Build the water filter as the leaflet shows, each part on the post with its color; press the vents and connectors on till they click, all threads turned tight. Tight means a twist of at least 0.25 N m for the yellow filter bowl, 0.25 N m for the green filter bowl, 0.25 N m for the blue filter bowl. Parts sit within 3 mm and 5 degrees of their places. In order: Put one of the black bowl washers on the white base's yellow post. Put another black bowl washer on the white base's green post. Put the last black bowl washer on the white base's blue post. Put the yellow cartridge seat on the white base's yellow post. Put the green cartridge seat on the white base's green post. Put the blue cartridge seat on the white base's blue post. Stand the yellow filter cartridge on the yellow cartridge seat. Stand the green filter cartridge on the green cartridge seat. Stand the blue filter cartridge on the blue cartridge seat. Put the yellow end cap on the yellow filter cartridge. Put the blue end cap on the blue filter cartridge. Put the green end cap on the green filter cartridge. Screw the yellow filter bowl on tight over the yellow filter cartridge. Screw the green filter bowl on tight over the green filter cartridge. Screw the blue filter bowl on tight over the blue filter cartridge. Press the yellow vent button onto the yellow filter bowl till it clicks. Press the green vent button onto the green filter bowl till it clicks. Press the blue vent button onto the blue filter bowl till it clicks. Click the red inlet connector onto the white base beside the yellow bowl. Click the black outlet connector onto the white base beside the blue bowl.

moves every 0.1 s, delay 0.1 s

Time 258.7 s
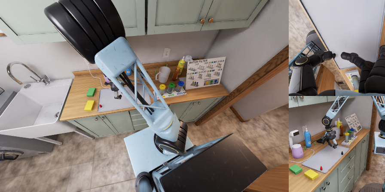C554 R445676378515599495523502597022t500476658i530625657m500522660r470624657e469523311

R437512485500505499500
R437513485500505499500
R437514485501504499500
R442515485501504500500
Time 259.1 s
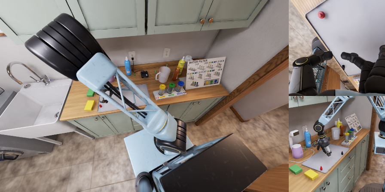C554 R417681371518598493531501595022t500476658i530625657m500522660r470624657e454534307

R449517487500503500500
R466517492500502500500
R483517497
R495511499
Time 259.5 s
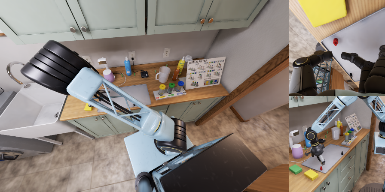C554 R396688365520598493535499594022t500476658i530625657m500522660r470624657e442545304

R499504500
hold
hold
R502512501
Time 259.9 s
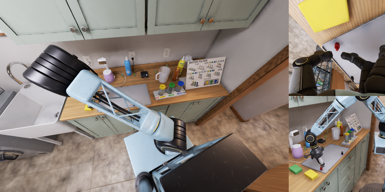C554 R394691364519598493535500594022t500476658i530625657m500522660r470624657e440548305

R503523501
R502524501
R501516501
R501508500
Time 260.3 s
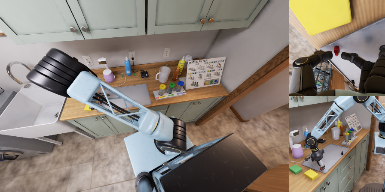C554 R395698365519598493535500594022t500476658i530625657m500522660r470624657e438551307

hold
hold
hold
Rt500502500m500498500
Rt500505500m500495500
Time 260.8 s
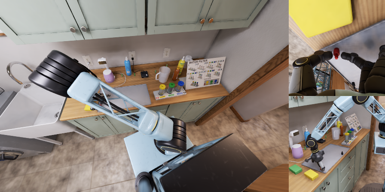C554 R395701365519598493535500594022t500476658i530625657m500522660r470624657e437553307

R501499499m500495500
Rt500504500m500495500
Rt500504500m500495500
Rm500495500
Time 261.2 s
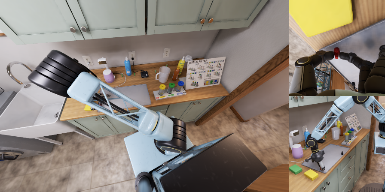C554 R395700365519598493535500594013t500481658i530625657m500516660r470624657e437552307

Rt500500499i500500501m500497499r500500501
Rt500502497i500496504m500493496r500497503
Rt500504496i500493506m500491494r500493506
Rt500504497i500493506m500493496r500493506
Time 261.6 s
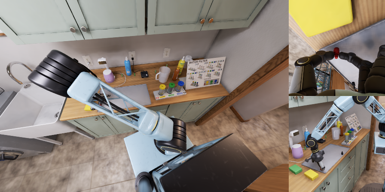C554 R395700365519598493535500594012t500480658i530623658m500515660r470623658e437552307

Rt500506497i500492506m500492496r500492506
R500499500i500492506m500491496r500492506
Rt500507497i500492506m500490495r500492506
R500498500i500492505m500489495r500492505
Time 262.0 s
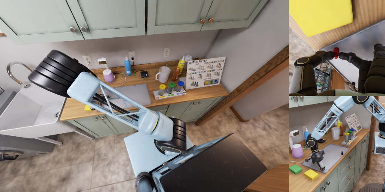C554 R395700365519598493535500594012t500480658i530613666m500515660r470614666e437552307

R501496501t500508496i500492505m500488494r500492505
R503490501i500492505r500492505e503495496
R508486502500499500500i500492505r500492505e507490496
R524484505500497500500r500492504e514481499
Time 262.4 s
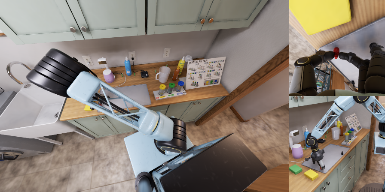C554 R395697365518598493535500594012t500480658i530604672m500515660r470604672e438551306

R542484509500495500500e521475503
R556487512500493500500e526472507
R561491512499491500500r500497501e528473509
R563493513499490500500e529476511
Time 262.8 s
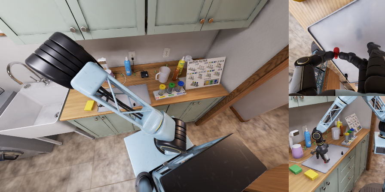C554 R415692369518598495527500596012t500480658i530599675m500515660r470597675e446541307

R564494513500490500500e529478511
R564494513500489500500e529479511
R563494513500488500500
R564495514500488499500
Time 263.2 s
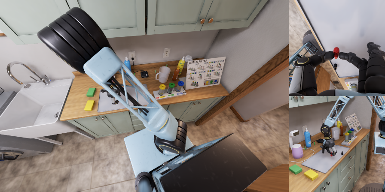C554 R443689375518598498510500599012t500480658i530599675m500515660r470595676e459531313

R564494514500488499500
R563494514500488499500
R563494513501488499500
R563494513501488499500
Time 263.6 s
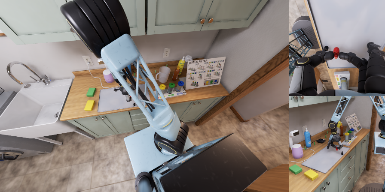C554 R470687382518598501492500600012t500480658i530599675m500515660r470595676e474523319

R564493514500488499500
R564494514500489499500
R563495514500490499500
R560496513500490499500
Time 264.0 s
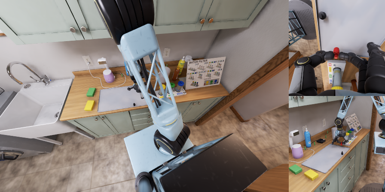C554 R498684388517598505474500597012t500480658i530599675m500515660r470595676e489517325

R557497512500491499500
R547499510500494499500
R536501507500496498500
R529503506501497498500
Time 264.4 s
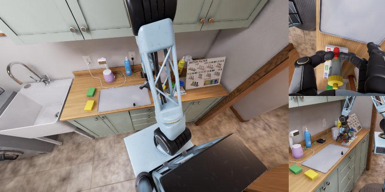C554 R521683393517598507463500593012t500480658i530599675m500515660r470595676e503515331

R525506506501497499500
R519511504
R510514502
R503509501
